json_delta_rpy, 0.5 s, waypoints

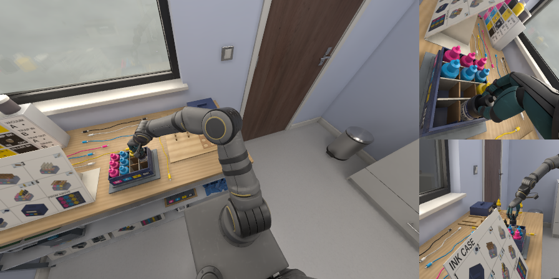R 489 329 140, 1 2 -100, 67 74 2, 15, tips 12 26 104, 20 54 105, 5 54 105. Base. Camera 12 134 711, 59 -21 -78, -33 -94 0

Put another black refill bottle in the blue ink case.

{"arm": {"position": {"x": 0.7, "y": 1.9, "z": -34.0}, "grip": 0.00, "thumb": {"thumb_x": 0.9, "thumb_y": 12.2, "thumb_z": -3.9}, "index": {"index_x": -0.7, "index_y": -6.1, "index_z": -1.6}, "middle": {"middle_x": -0.1, "middle_y": -5.9, "middle_z": -2.3}}, "base": {"forward": 0.2, "left": 0.6, "turn_left": 0.0}}
